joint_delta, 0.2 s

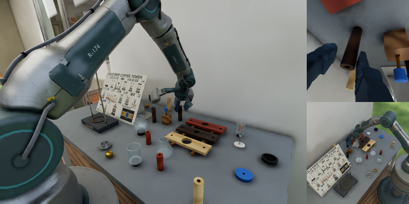R joints 7 47 92 58 29 -97, 736 11 75, 43 36 -83, -65 76 -1, 39. Torso joints 84. Base. Camera -23 -320 423, 79 51 -34, 52 -85 -7

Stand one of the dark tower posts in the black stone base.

R501511496511496486500 B500500500
